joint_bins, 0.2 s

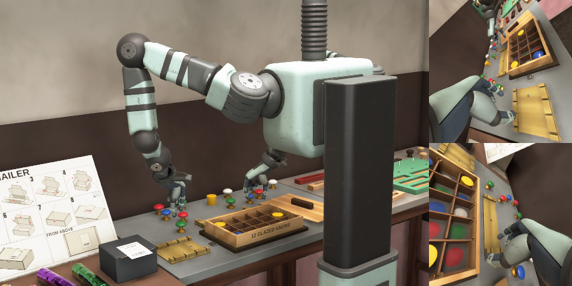R joints 102 24 25 115 -4 25 -70, 416 -96 854, -2 -2 -100, 68 73 -3, 24, tips 13 14 105, 12 64 105, 5 37 61, -8 34 54. L joints 124 33 -26 132 -43 9 -102, 323 262 911, 0 1 -100, -61 79 1, 23, tips 12 -15 104, 12 -64 105, 5 -36 62, -8 -34 55. Torso joints 822. Base. Camera -992 1035 1451, 80 -55 -22, -57 -82 -3

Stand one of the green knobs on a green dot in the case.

126 120 132 93 129 97 131 73 128 128 128 128 128 128 128 128 128 128 128 128 127 128 128 127 128 128 128 72 128 128 128 128 128 128 128 128 128 128 128 128 129 128 128 128
